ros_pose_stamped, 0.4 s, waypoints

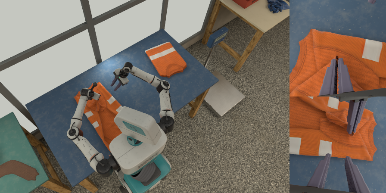R 587 -151 146, 18 44 -88, 98 2 21, 36. L 642 -22 72, 26 -39 -88, -89 -45 -7, 4. Base. Camera -298 249 1684, 38 -31 -87, -60 -80 3
right_pose: {position: {x: 0.5873, y: -0.1509, z: 0.1457}, orientation: {x: -0.662, y: -0.707, z: -0.231, w: 0.088}}
right_gripper: {position: 0.0360}
left_pose: {position: {x: 0.6418, y: -0.0218, z: 0.0719}, orientation: {x: 0.824, y: -0.513, z: 0.220, w: 0.098}}
left_gripper: {position: 0.0043}
base: {forward: 0.0000, left: 0.0000, turn_left: 0.000}

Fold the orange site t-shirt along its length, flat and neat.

right_pose: {position: {x: 0.5874, y: -0.1508, z: 0.1458}, orientation: {x: -0.662, y: -0.707, z: -0.231, w: 0.088}}
left_pose: {position: {x: 0.6420, y: -0.0286, z: 0.0588}, orientation: {x: 0.823, y: -0.514, z: 0.221, w: 0.098}}
left_gripper: {position: 0.0061}
